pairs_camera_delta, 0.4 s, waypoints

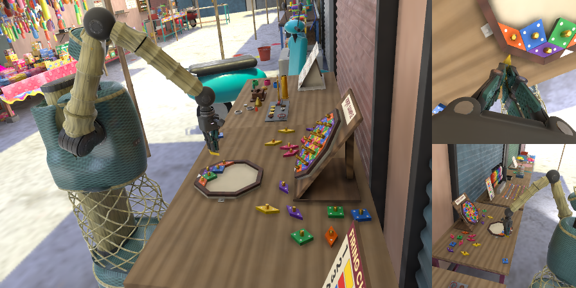R -14 10 1498, 14 90 42, -83 34 -44, 6. Base. Camera 707, -15 -90 -41

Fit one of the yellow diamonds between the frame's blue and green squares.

position x=+14 y=+35 z=-82 rotation rx=-2.0 ry=-10.7 rz=-5.1 grip=-6 | base forward=+0 left=+0 turn_left=+0.0
